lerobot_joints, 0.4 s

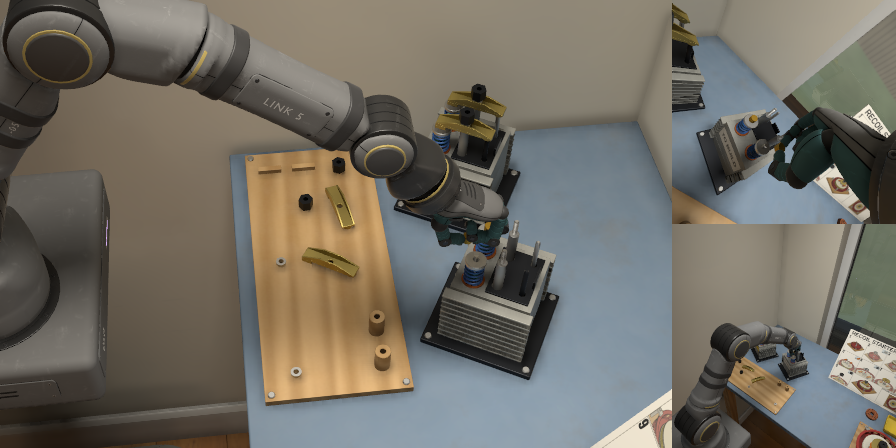R joints 2 28 -1 98 -2 18 3, 590 -16 165, 0 0 -100, 100 -7 0, 1, tips 15 28 90, 16 47 91, 6 36 57. Torso joints 579. Base. Camera 355 -720 1071, 8 64 -77, 99 -12 0
{"j1.pos": 2.2, "j2.pos": 27.8, "j3.pos": -0.8, "j4.pos": 97.6, "j5.pos": -1.9, "j6.pos": 17.7, "j7.pos": 2.9, "grip.pos": 2, "thumb_x.pos": 14.7, "thumb_y.pos": 27.8, "thumb_z.pos": 90.3, "index_x.pos": 15.7, "index_y.pos": 47.1, "index_z.pos": 91.5, "middle_x.pos": 5.8, "middle_y.pos": 36.3, "middle_z.pos": 56.7, "t1.pos": 579.2, "forward.pos": 0.0, "left.pos": 0.0, "turn_left.pos": 0.0}

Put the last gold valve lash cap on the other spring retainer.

{"j1.pos": 22.9, "j2.pos": 33.8, "j3.pos": 21.5, "j4.pos": 90.6, "j5.pos": 4.3, "j6.pos": 23.1, "j7.pos": -26.4, "grip.pos": 0, "thumb_x.pos": 14.6, "thumb_y.pos": 31.9, "thumb_z.pos": 89.3, "index_x.pos": 16.4, "index_y.pos": 43.6, "index_z.pos": 89.7, "middle_x.pos": 5.8, "middle_y.pos": 37.3, "middle_z.pos": 55.7, "t1.pos": 579.2, "forward.pos": 0.0, "left.pos": 0.0, "turn_left.pos": 0.0}
